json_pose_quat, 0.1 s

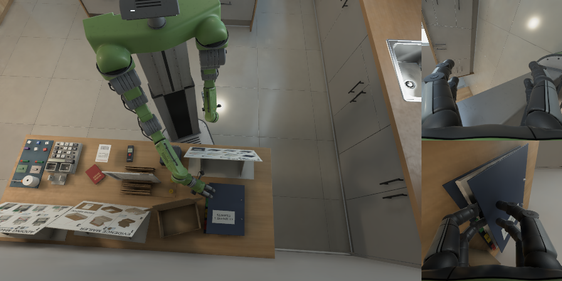R 581 14 830, 52 52 -68, 44 52 73, 17, tips 18 -18 146, 18 15 146, -18 15 146, -18 -16 147. L -102 225 698, -81 13 -57, 57 -2 -82, 126, tips 19 74 147, 18 -74 146, -18 -74 147, -18 74 147. Base. Camera 762 -50 2199, -34 12 -93, 34 94 0
{"right": {"position": [0.581, 0.014, 0.830], "rotation": [0.162, 0.329, 0.855, 0.366], "gripper": 0.017, "thumb": [0.018, -0.018, 0.146], "index": [0.018, 0.015, 0.146], "middle": [-0.018, 0.015, 0.146], "ring": [-0.018, -0.016, 0.147]}, "left": {"position": [-0.102, 0.225, 0.698], "rotation": [0.361, -0.655, -0.598, 0.289], "gripper": 0.126, "thumb": [0.019, 0.074, 0.147], "index": [0.018, -0.074, 0.146], "middle": [-0.018, -0.074, 0.147], "ring": [-0.018, 0.074, 0.147]}, "base": [0.000, 0.000, 0.000]}

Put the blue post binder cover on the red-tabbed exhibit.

{"right": {"position": [0.579, 0.012, 0.830], "gripper": 0.021, "thumb": [0.018, -0.020, 0.145], "index": [0.018, 0.018, 0.146], "middle": [-0.018, 0.018, 0.146], "ring": [-0.018, -0.018, 0.146]}}
